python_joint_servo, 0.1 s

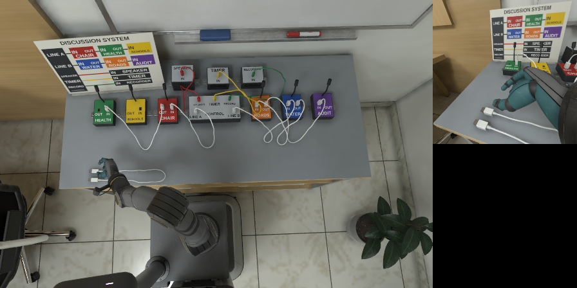R joints -27 17 35 138 40 -38 31, 314 377 108, 7 74 -67, 99 -10 0, 14, tips 13 20 105, 13 59 106, 5 36 62. Torso joints 477. Base. Camera 116 -42 1280, 23 -2 -97, -4 -100 2
arm.servo_j([-0.465, 0.303, 0.607, 2.401, 0.694, -0.661, 0.548])
arm.gripper.move(0.014)
arm.move_thumb(0.013, 0.020, 0.105)
arm.move_index(0.013, 0.059, 0.106)
arm.move_middle(0.005, 0.036, 0.062)
torso.move(0.477)
base.move(0.000, 0.000, 0.000)

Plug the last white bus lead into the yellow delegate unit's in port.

arm.servo_j([-0.461, 0.310, 0.606, 2.407, 0.679, -0.670, 0.559])
